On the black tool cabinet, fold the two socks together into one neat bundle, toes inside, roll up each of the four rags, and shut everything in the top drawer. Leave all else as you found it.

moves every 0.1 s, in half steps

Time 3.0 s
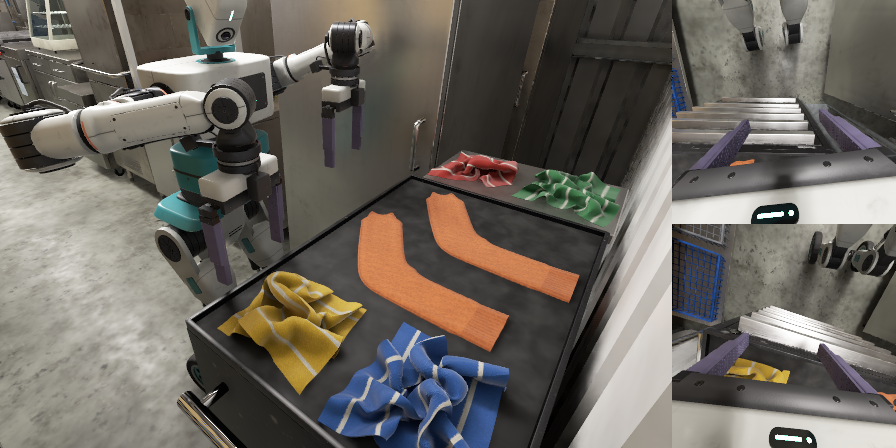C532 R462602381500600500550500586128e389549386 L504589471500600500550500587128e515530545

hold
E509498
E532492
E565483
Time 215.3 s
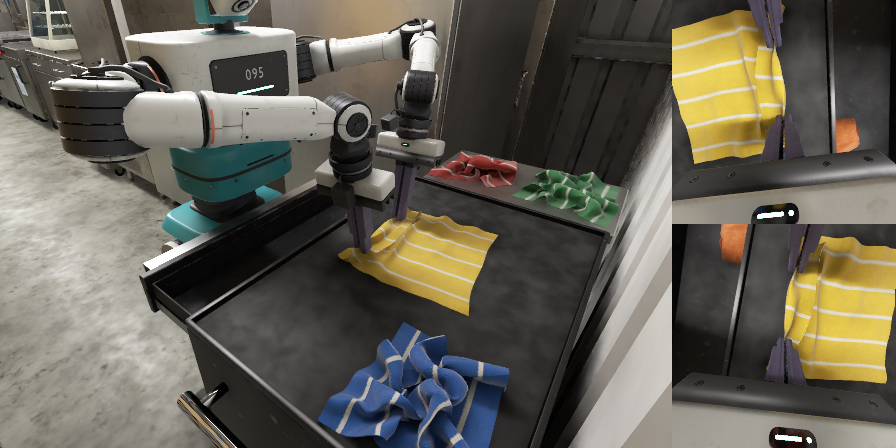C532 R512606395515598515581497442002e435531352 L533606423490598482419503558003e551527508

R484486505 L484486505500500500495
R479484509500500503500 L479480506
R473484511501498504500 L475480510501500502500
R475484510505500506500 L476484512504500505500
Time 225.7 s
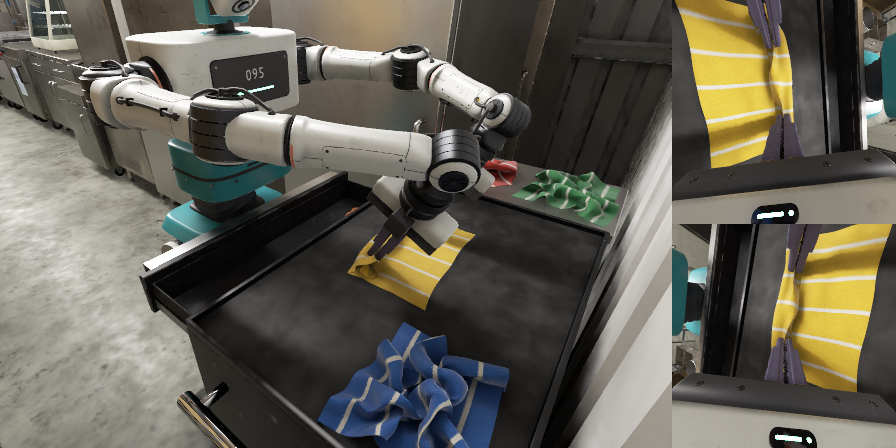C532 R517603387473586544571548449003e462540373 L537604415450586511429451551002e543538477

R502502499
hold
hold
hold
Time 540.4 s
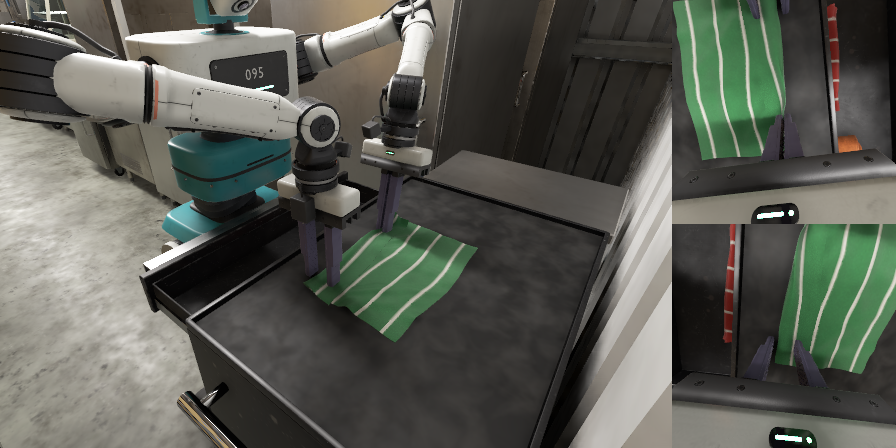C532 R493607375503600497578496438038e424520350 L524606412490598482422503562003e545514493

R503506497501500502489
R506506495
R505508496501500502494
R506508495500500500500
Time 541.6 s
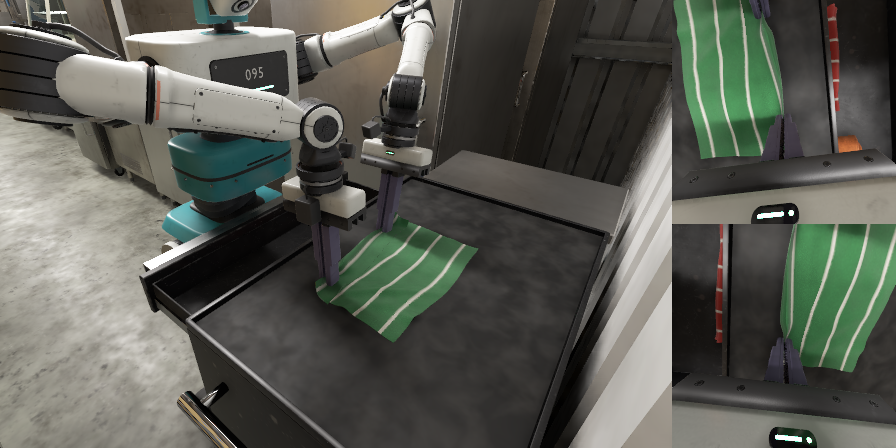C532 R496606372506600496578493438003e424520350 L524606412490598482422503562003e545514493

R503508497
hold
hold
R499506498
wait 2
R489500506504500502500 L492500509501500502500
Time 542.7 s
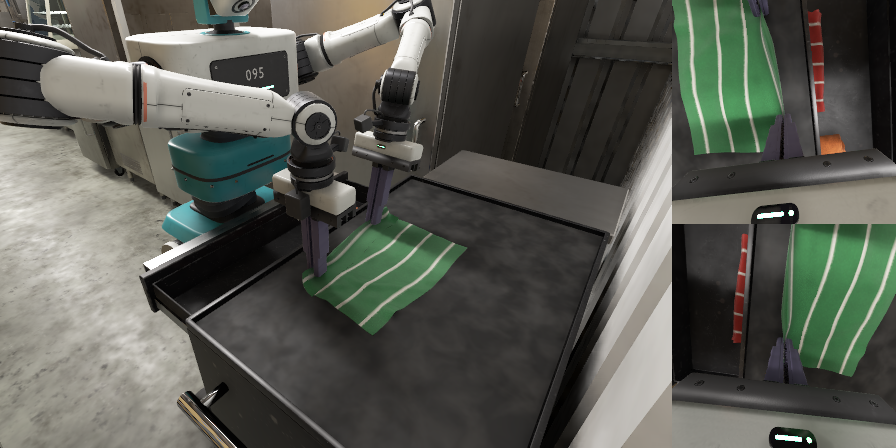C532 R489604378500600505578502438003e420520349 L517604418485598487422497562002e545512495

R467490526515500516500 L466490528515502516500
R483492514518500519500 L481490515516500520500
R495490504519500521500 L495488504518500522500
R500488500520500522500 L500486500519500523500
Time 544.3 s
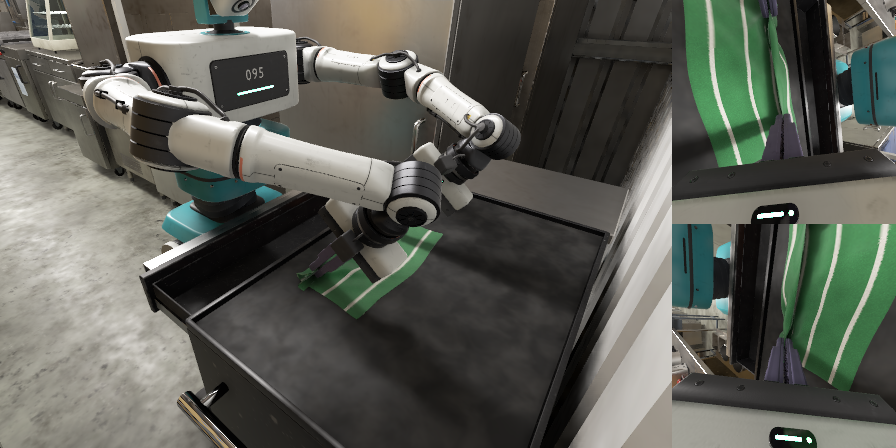C532 R491604376455577545561563452003e449537361 L523603413439575524440436548002e533540464

R503504497
L503500500499500498500
L502500499
hold
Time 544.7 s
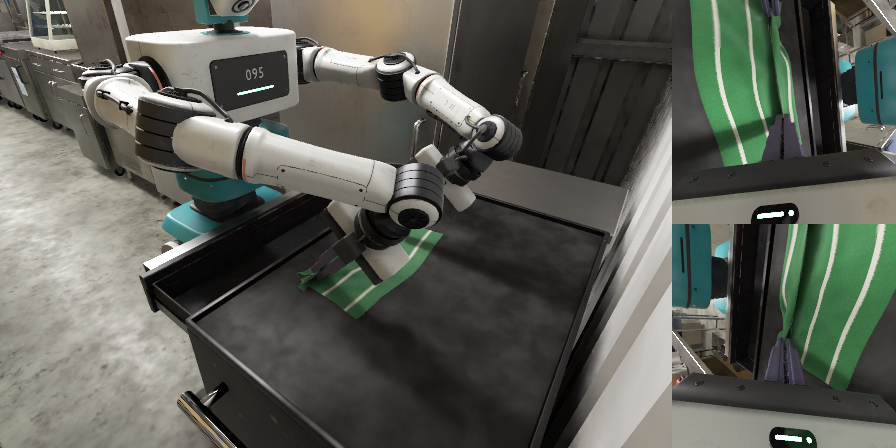C532 R492604376455577545561563452003e450538361 L524603412440576523439437548002e533540464

hold
hold
hold
R502500496497500497500 L500500500499500498500
R505500493495500494504 L502502499496500495510
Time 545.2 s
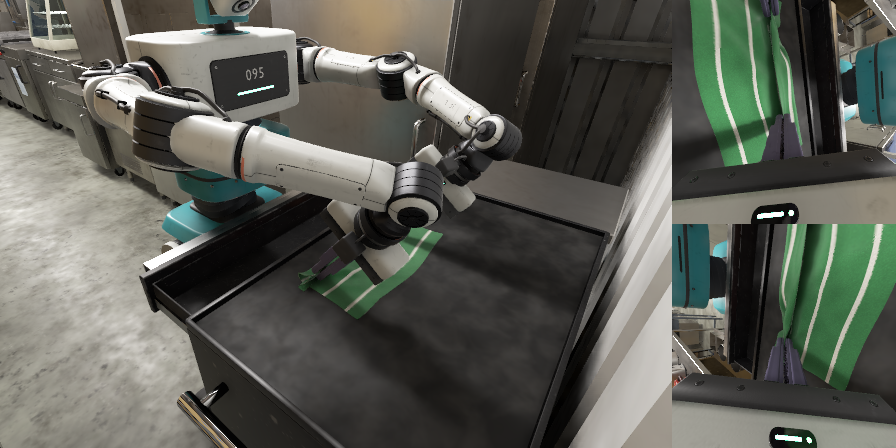C532 R492604375456579544562562451003e449537361 L524603412440577523439438549002e533540464

R508500494494500492500 L503500497494500492506
R509498492492500491512 L506498498492500491513
R508494491491500489500e487478490 L507496497491500489500
R508494494491500489505e485474491 L508494494491500489508
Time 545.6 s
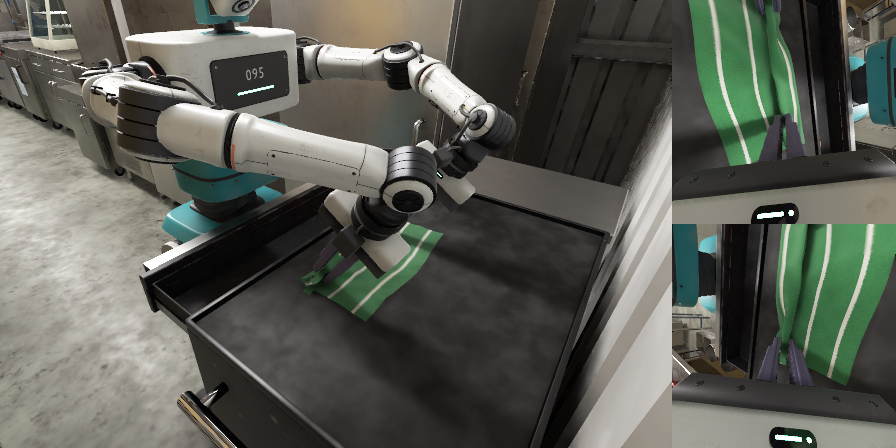C532 R494603374462584539566554448021e447534359 L525603411447582518434446552012e537535469

R509494492491500489500 L508492491491500489500e507470515
R512494490490500488500 L511492491490500488500
R516492487490500488500 L514492489490500488500
R516492487489500486503 L516492487490500488503
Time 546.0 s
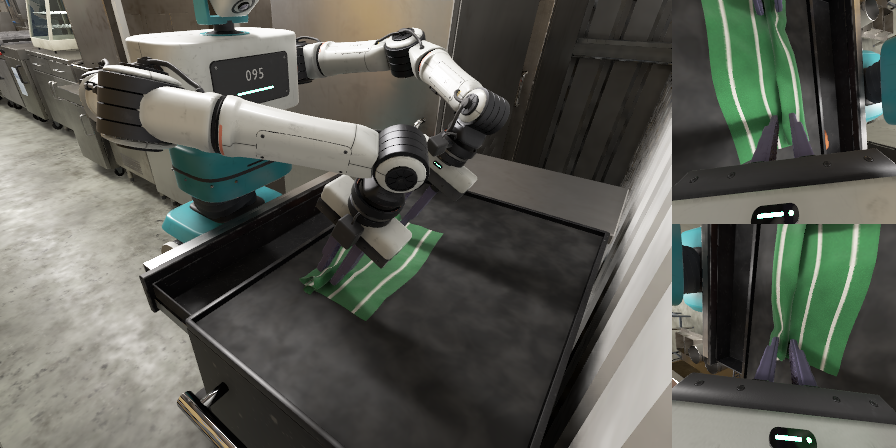C532 R497602371470590532571543444023e444529357 L528601409455588512430456556023e539529472

R512492490490500485500 L512492490489500486500
R508488494490500485503 L508486494487500484503
R506480498489500483500 L506482498487500484500
R504478502489502483503 L504478502489500483503
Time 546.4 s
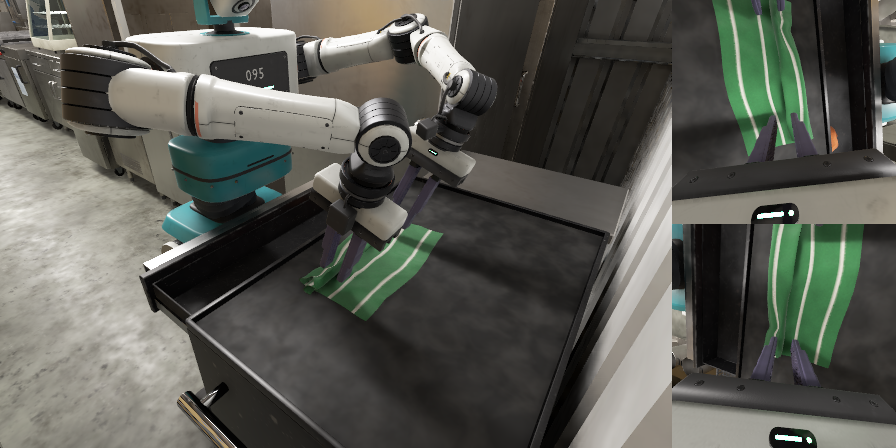C532 R498598370482595524575529441029e437525355 L530598408466594504425470559029e541523478

R503482503489502483500 L503482503489502483500
R498488504489500483504 L498488504491502482504
R490494510489500483500 L490494513492500481500
R481496518489500483503 L481496521492500481503
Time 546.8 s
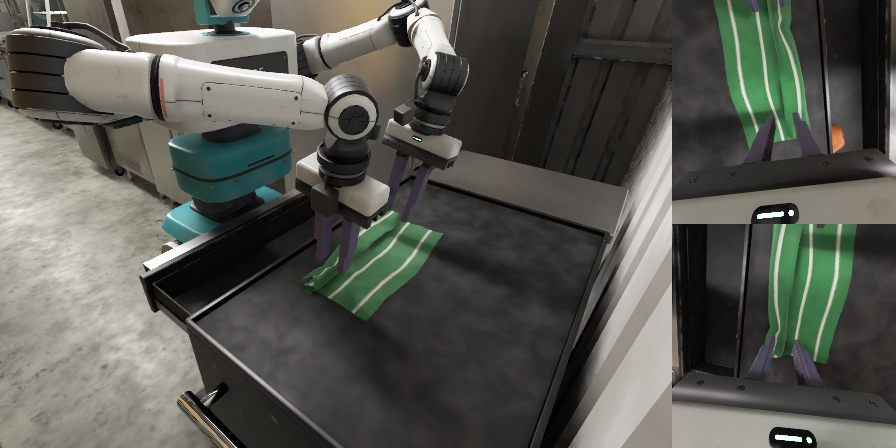C532 R497596372495599516578514438036e428520351 L528596410480598498422486561036e542515484

R473498527489500483500 L470496529491500482500
R467498532489500483500 L464496534491500482500
R468498531492500486500e454482494 L464498532493500485500e490458526
R473498524494500489500 L470500527497502490500
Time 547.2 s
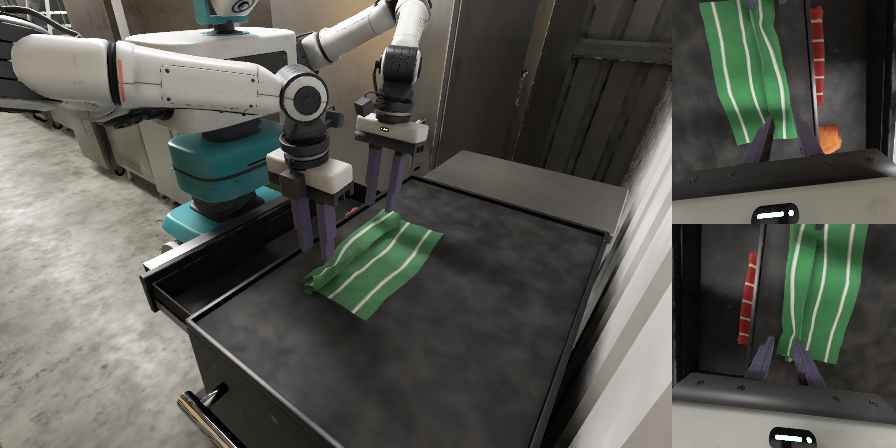C532 R490596379507599508578500438036e417517349 L521595417493599491422500562036e541506492

R487500513 L483500514498502494500
R497502503
R500502500
hold
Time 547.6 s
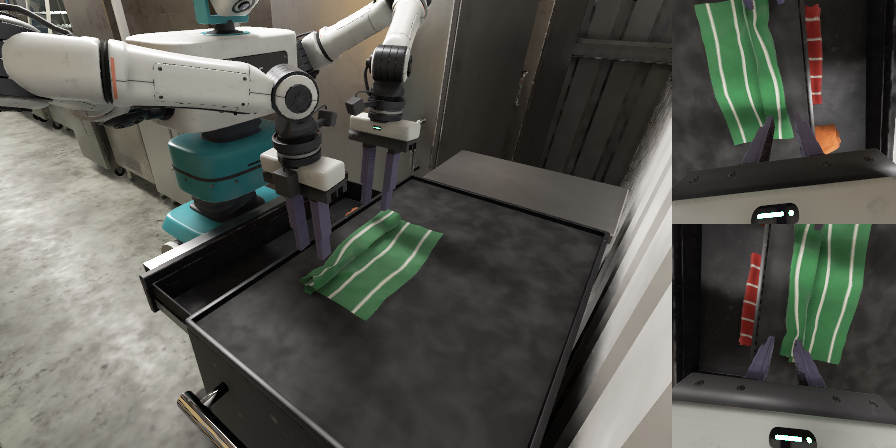C532 R489596380508599507578498438036e415516349 L520595418495599491422502563036e540503493

L500500500
hold
R502502499 L500504500500498500500
R502508496497500500500 L500510500
R502516493 L501516502500496497500
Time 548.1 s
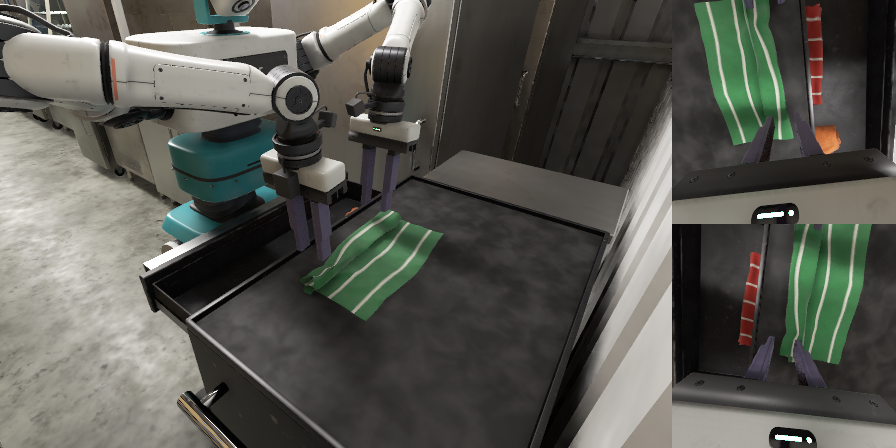C532 R490597379508599507578498438036e415516349 L519596418495599491421502562036e540504493

R504520492497500500500 L501520502500496497500
R504522492 L500524500500496497500
R503524495496500498500 L500526500500494497500
R500526497 L500526500
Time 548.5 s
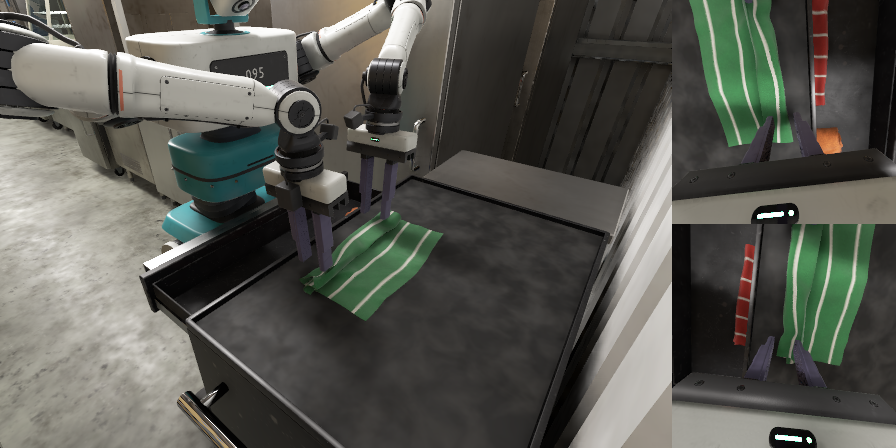C532 R490601377508600504578496438036e416518348 L520601418497600491419503559036e540505491

R500526500 L500524500499498498500
R500522500 L500522500
R500518500500500500503 L500518500
R500512500500500500503 L500512500
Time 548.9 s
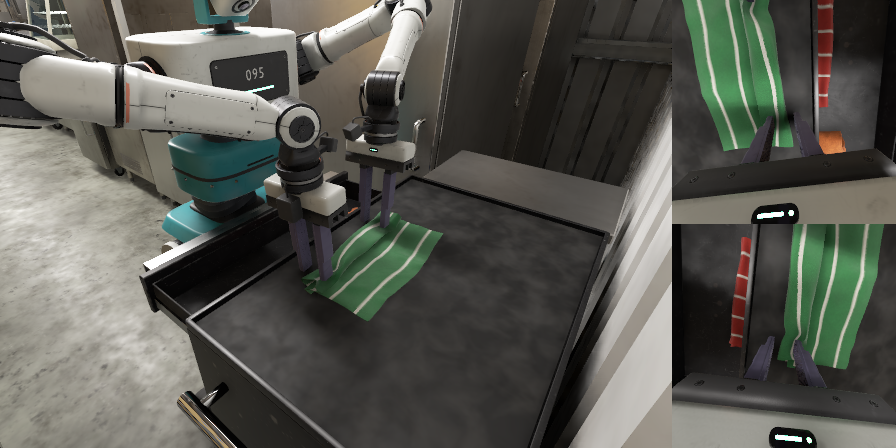C532 R490606377509600504578495438036e417520348 L520606418498600490419504558036e540506490

R500508500500500500503
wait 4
L500504500
R500506500
R500504500
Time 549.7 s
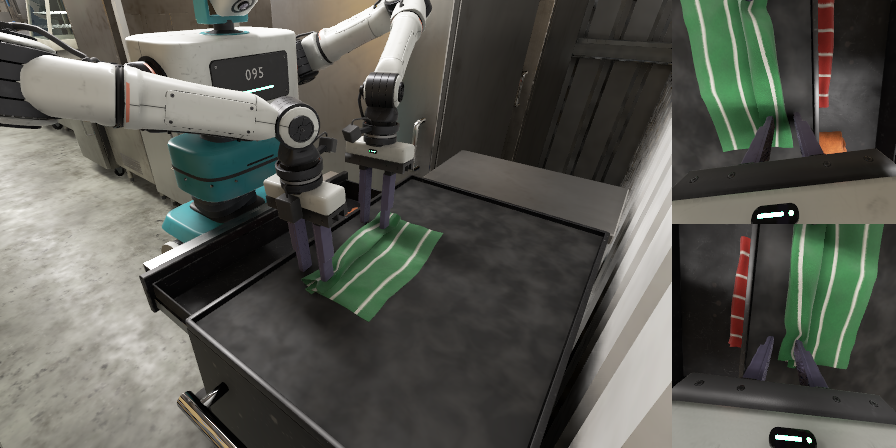C532 R490606378509600503578495438039e417520348 L520606418498599490419505558036e540507490

hold
R502504499501500502493 L502504499501500502496
R503504497 L503504497
R505504496501500502488 L505506496500500500490
R503504495 L507506497
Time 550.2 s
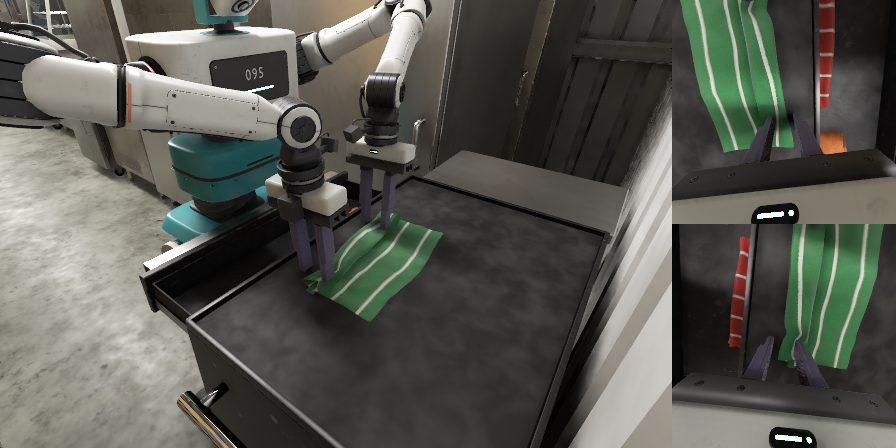C532 R491606377509600504578495438039e417520348 L520606417499599490419505558027e540507489

R505504493502500499482 L506504498500500500494
R505504496 L506506498
R505504496500500500494 L506506498500500500494
R506504495499500498500 L507506497
